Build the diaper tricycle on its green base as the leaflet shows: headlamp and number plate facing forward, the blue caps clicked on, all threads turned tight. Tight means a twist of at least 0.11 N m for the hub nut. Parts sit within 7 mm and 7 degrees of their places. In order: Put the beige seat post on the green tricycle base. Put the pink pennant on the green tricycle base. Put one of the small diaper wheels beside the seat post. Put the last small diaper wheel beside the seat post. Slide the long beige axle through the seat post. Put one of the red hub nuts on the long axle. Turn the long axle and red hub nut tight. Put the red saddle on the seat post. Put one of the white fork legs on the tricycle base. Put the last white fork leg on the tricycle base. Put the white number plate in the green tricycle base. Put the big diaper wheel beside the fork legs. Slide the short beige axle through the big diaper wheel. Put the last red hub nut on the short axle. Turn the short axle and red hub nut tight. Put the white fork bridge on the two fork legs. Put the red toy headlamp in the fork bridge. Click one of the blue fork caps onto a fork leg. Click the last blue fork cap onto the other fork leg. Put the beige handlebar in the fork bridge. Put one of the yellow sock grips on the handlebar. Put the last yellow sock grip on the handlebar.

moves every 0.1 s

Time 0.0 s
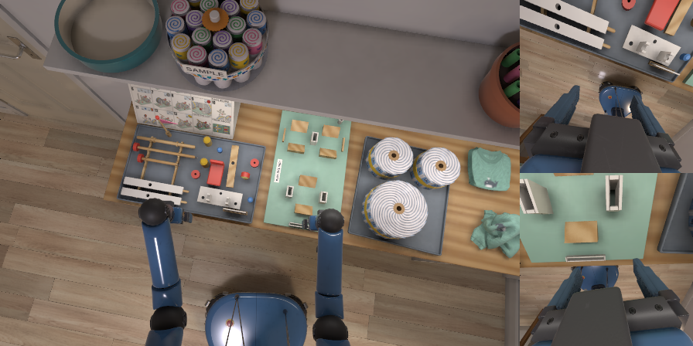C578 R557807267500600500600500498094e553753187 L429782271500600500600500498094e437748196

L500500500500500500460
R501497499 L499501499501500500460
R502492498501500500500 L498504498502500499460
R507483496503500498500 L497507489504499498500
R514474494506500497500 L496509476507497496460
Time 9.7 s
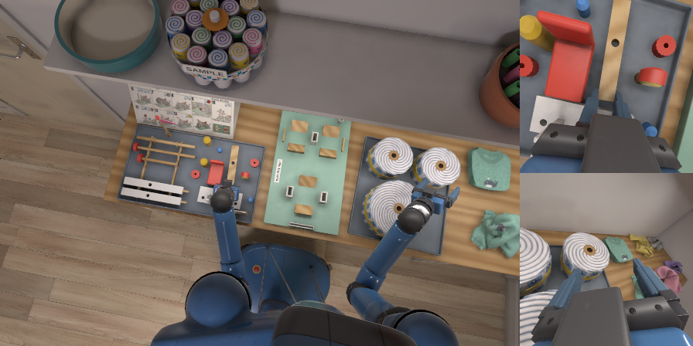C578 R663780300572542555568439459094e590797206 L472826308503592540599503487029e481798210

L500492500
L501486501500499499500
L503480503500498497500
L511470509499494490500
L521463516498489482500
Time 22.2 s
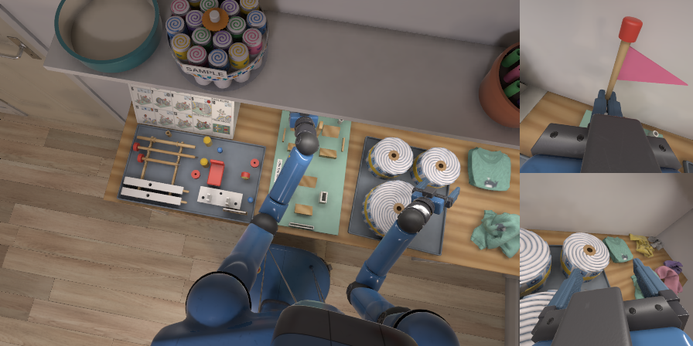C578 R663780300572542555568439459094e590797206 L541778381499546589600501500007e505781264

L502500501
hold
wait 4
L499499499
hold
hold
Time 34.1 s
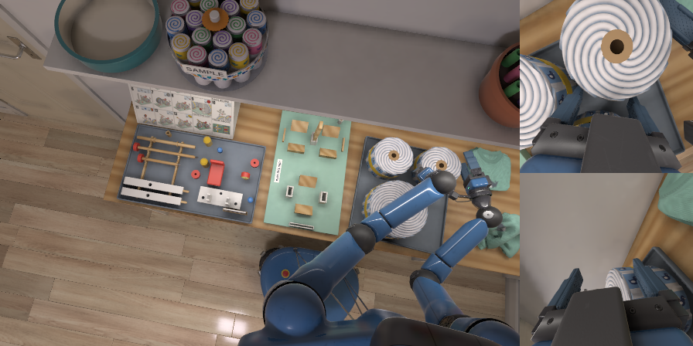C578 R696795329492524597533592480094e648801215 L662809311523595522565502424082e583767254

R491491498 L509485503
R491481498498498504500 L509473503501500496500
R490469499498497504500 L508462503501500495500
R487458502498496502500 L507453505500499493500
R484452504498495500500 L505448506499498491500
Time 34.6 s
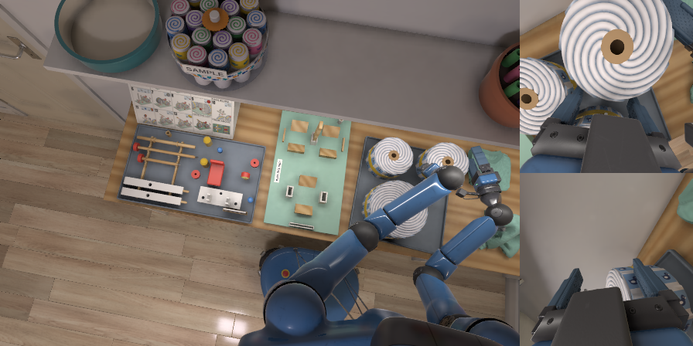C578 R696783330492524597535592480094e652799219 L662799311524595521566500425082e585763256

R477450508498494497500 L501448509498497488500
R469451510498493495500 L495452510497495485500
R459455511499492493500 L487457511497494483500
R451461511499491492500 L480464511496494481500
R444469511498490491500 L475471512495494480500
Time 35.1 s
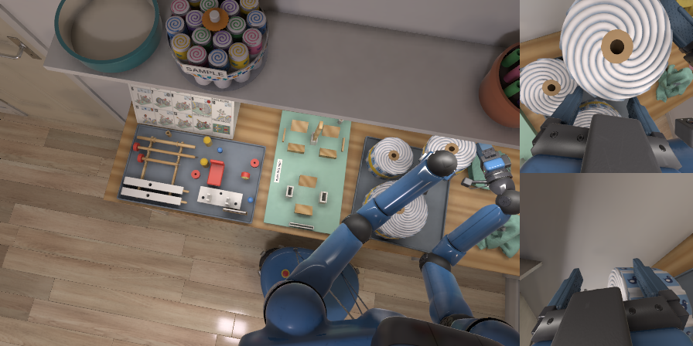C578 R682755337487525596555582486094e655793232 L654775315543589515570478432082e578766262

R440475511498489490500 L471476512495493480500
R438483510497489490500 L468481512495493480500
R436488509496490491500 L466486511494493480500
R435494508495489491500 L465490511494493480500
R434499508495489491500 L464492511493492481500
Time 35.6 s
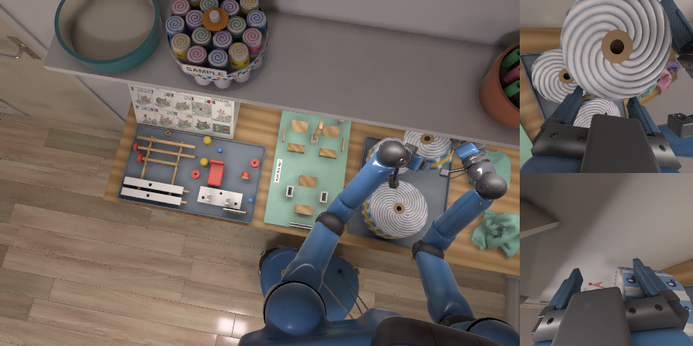C578 R653744345478530593576564497094e647789243 L634769319568573510565447445082e559779265

R435504508494490492500 L463495511492492482500
R435508508492490493500 L462497512492493482500
R436512508491489493500 L462499513492492482500
R436515508491489493500 L462501513491492483500
R438518507490490494500 L462502513490492484500
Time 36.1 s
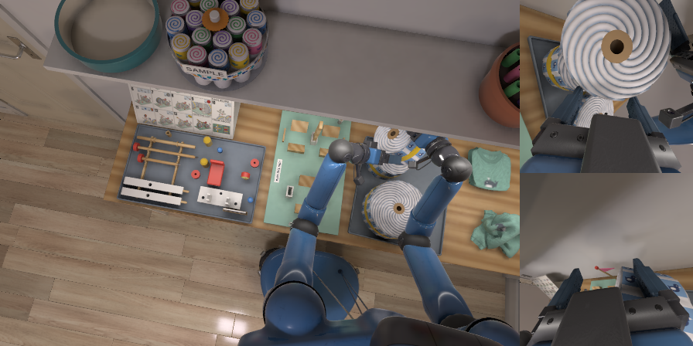C578 R621747353469541586588547509094e634784252 L612771323585552505550422463082e540790261

R439520507488490494500 L462503513490492484500
R439523507488490495500 L462504514489491485500
R440524508487490495500 L462505515488491485500
R442526508486490495500 L462506517488491485500
R443526508486490496500 L463506518488490486500
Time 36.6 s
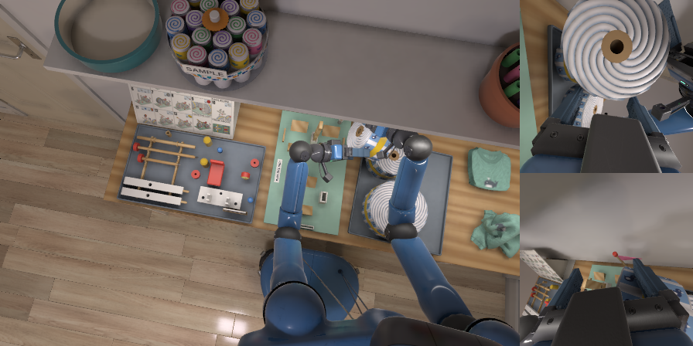C578 R591757361462558572592535520094e620776260 L589776328595530505530406486082e526796254

R443527508485490496500 L463506519487490486500
R445528508485490496500 L464507521487490486500
R449529508485490496500 L466509522489490487500
R456529507486492497500 L471511522490491489500
R470527502489496499500 L481513518493492492500
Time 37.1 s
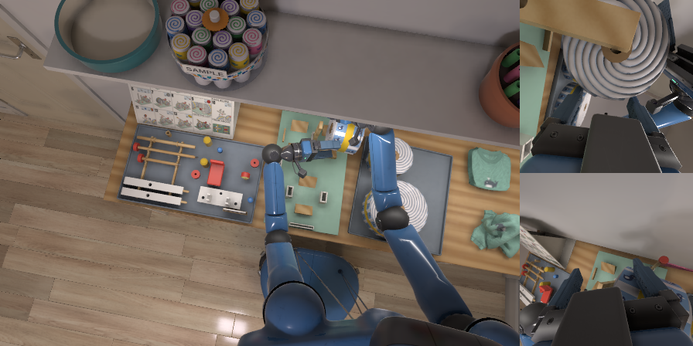C578 R565770370457574552590529533094e608761269 L570783335599509512508401510082e518798251

R483525497492499500500 L491514514496494495500
R492519493 L498510510
R496512491495501501500 L501505508
R497508490
hold
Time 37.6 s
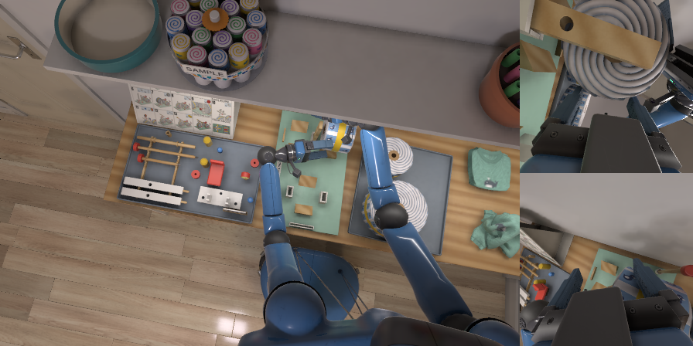C578 R562778372456575549589529535094e607759270 L568789337599506514504401513082e517798250

hold
hold
hold
hold
R495503488494501502500 L501496506500495500500
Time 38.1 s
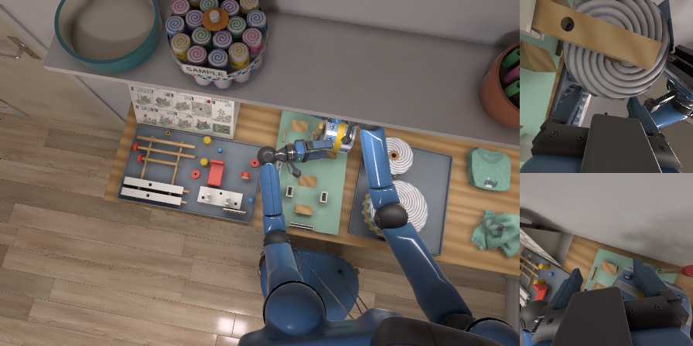C578 R561778372456575549589529535094e607759270 L567789337599506514504401513082e517798250

R494503486494500502500 L501496504500493500500
R495505487495500501500 L501498505
R496507489495501501500 L501499507
R497509491 L501501508
R497511491 L501504508
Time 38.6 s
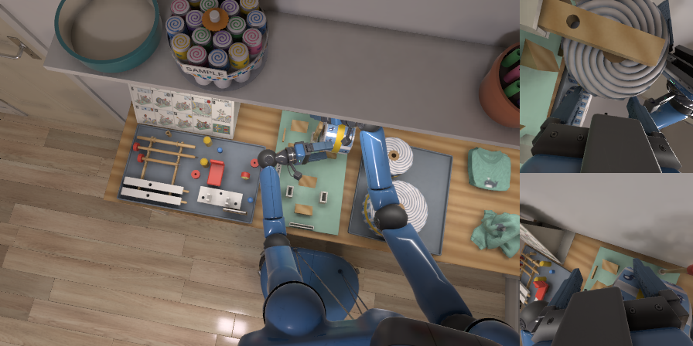C578 R561779371455575548588529538094e607760269 L567791336598506517504401513082e518799247

R497513491 L501506508
R497513490 L501506508
R496514490 L499507507
R495515490 L498508508
R494516491 L498508508
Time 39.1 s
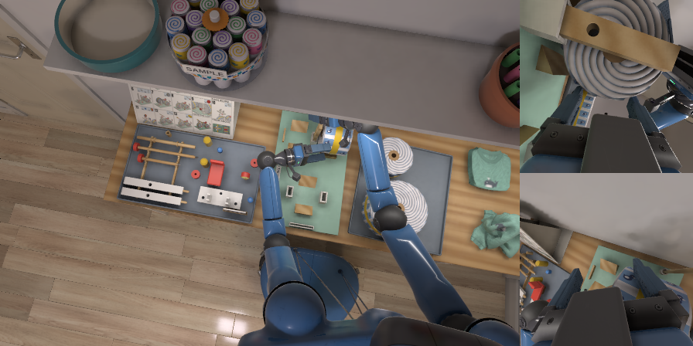C578 R560784371455575548588529538094e607762268 L567796336598506517504401512082e518800247

R495516491 L499508508
R496516491 L500508508
R497516491 L500508508
R498514490 L501506508
R499511490 L502504507
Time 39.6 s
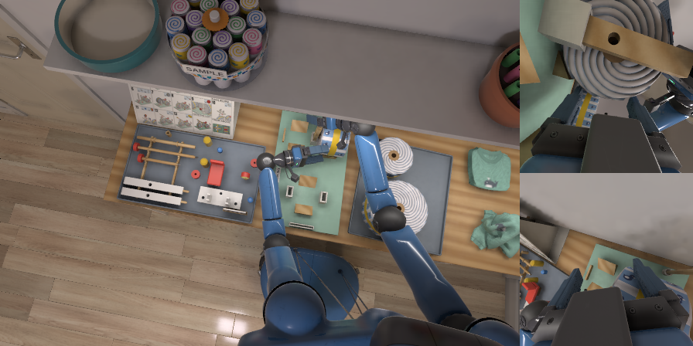C578 R559790371455575548588529538094e607763267 L566802336598506517504401513082e517800246

R498509490 L502501508
L501499508
hold
L501497508
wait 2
R498504495 L500497503
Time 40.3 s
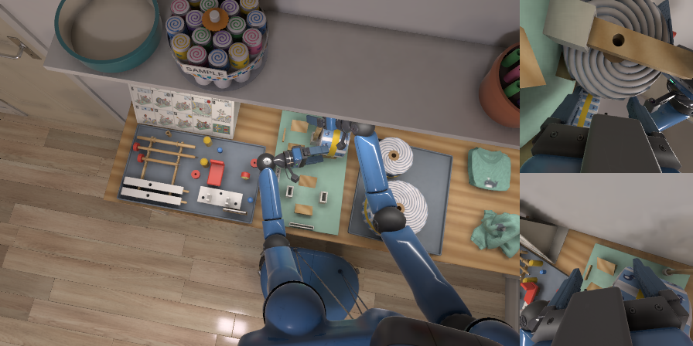C578 R559791371454575548588529538094e607763267 L566803336598506517504401512082e517800246

R499503499 L500498499499497500507
R500500501 L500497497
R501498501 L499497497
R503495499 L496499496
R505492496 L492499497
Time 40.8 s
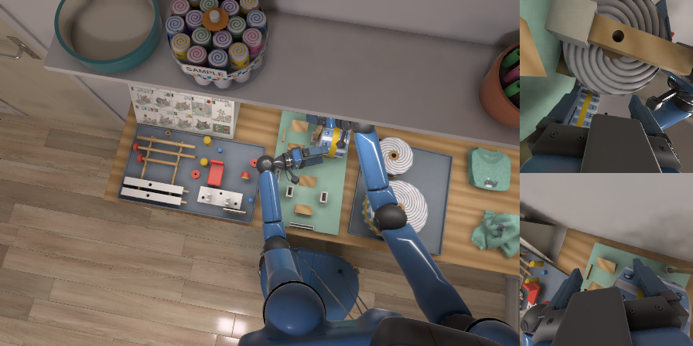C578 R560791371455577545588531535094e607761269 L565803335598506519504401513089e517801244

R508487493 L486499497
R511482490 L482498496
R515477489 L480496493
R520472489 L482493491500500501505
R531467492500502501500 L497487487502502504500
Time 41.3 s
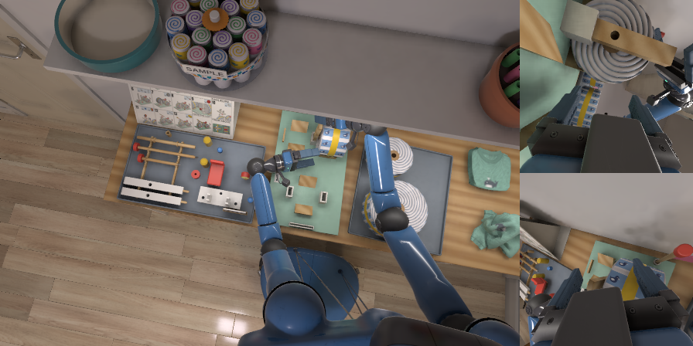C578 R567780366455577546588532534094e610765267 L556801332598507520504401513089e515801242

R542464496500503502500 L516480484504505508500
R552467498501505503500 L533478482508508514500
R558473499501506504500 L544480480512510519500
R562483498501507505500 L550486481516512523500
R563490496502509506500 L551492483518513525500
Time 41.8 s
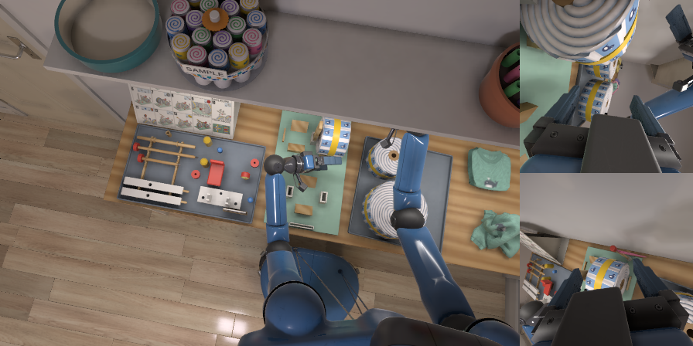C578 R595765365455573551589537526094e624766268 L574791322594533508534406493094e521801243

R564497493502511506500 L550496485519514525500
R564501491502513506500 L549498486519515524500
R563503487502514506500 L544499489516514521500
R562504483502515506500 L538499491513512518500
R562504480502516505500 L528499494510509513500
